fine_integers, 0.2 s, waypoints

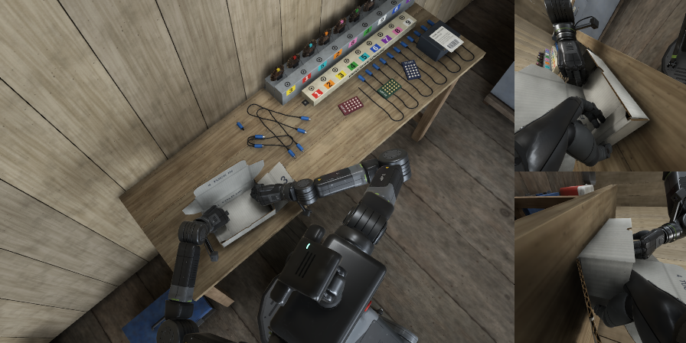R 422 -230 26, 76 -26 -60, 35 94 4, 0, tips 12 39 123, 22 51 125, 7 51 124, -10 43 56, -22 41 51. L 466 -27 44, 34 4 -94, 28 95 14, 35, tips 14 -20 124, 23 -72 125, 6 -69 124, -10 -41 62, -21 -40 56. Base. Camera 6 135 1484, 29 -26 -92, -81 -59 -9
42182,-23027,2570,4146,21742,-1565,0,1166,3939,12335,2225,5054,12523,653,5107,12388,-999,4261,5610,-2165,4145,5121,46558,-2724,4440,4401,27668,1352,3536,1431,-1997,12413,2315,-7161,12503,584,-6904,12392,-1002,-4092,6194,-2129,-3959,5614,0,0,0

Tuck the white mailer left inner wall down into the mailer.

42050,-23238,1330,4175,21711,-1709,51,2059,7688,10228,1838,3082,11509,423,3470,11392,-1040,4185,5674,-2108,4095,5161,46594,-2650,4303,4495,27653,1519,424,1634,-4493,11766,2268,-6335,12303,584,-6177,12195,-997,-4142,5994,-2151,-4045,5438,1,-9,0
